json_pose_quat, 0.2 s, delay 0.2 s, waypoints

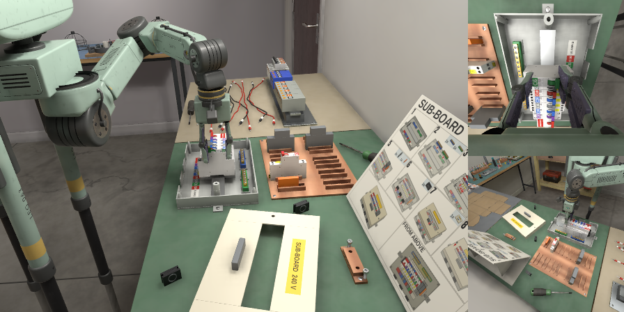R 537 34 96, 0 0 -100, -100 0 0, 44. Base. Camera 587 -812 527, -1 88 -47, 100 -3 -6
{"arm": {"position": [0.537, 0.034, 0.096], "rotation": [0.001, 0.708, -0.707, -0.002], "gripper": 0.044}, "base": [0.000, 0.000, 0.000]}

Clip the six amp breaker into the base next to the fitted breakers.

{"arm": {"position": [0.538, 0.035, 0.077], "rotation": [0.005, 0.706, -0.708, -0.002], "gripper": 0.034}, "base": [0.001, 0.000, 0.000]}
